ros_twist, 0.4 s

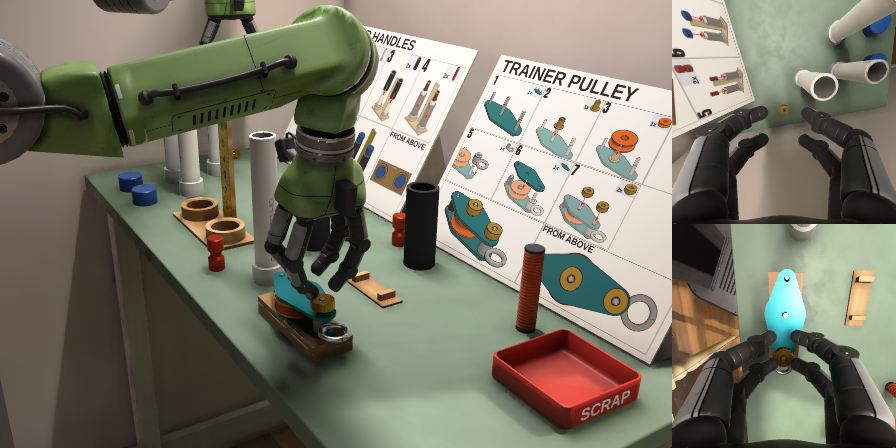R 384 -83 86, -6 12 -99, 88 47 0, 15, tips 19 -15 147, 18 15 147, -18 15 146, -18 -15 147. L 286 593 193, 1 -4 -100, -98 -20 0, 36, tips 18 26 147, 18 -26 147, -18 -26 147, -18 26 147. Base. Camera 325 -808 455, 10 92 -39, 99 -11 0

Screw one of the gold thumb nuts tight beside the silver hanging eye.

right_twist: {linear: {x: -0.018, y: -0.027, z: -0.001}, angular: {x: 0.00, y: -0.01, z: 2.06}}
right_gripper: {position: 0.015}
right_thumb: {thumb_x: 0.000, thumb_y: 0.000, thumb_z: 0.000}
right_index: {index_x: 0.000, index_y: 0.000, index_z: 0.000}
right_middle: {middle_x: 0.000, middle_y: 0.000, middle_z: 0.000}
right_ring: {ring_x: 0.000, ring_y: -0.001, ring_z: -0.003}
left_twist: {linear: {x: 0.000, y: 0.000, z: 0.000}, angular: {x: 0.00, y: 0.00, z: 0.00}}
left_gripper: {position: 0.036}
left_thumb: {thumb_x: 0.000, thumb_y: 0.000, thumb_z: 0.000}
left_index: {index_x: 0.000, index_y: 0.000, index_z: 0.000}
left_middle: {middle_x: 0.000, middle_y: 0.000, middle_z: 0.000}
left_ring: {ring_x: 0.000, ring_y: 0.000, ring_z: 0.000}
cmd_vel: {linear: {x: 0.000, y: 0.000}, angular: {z: 0.000}}
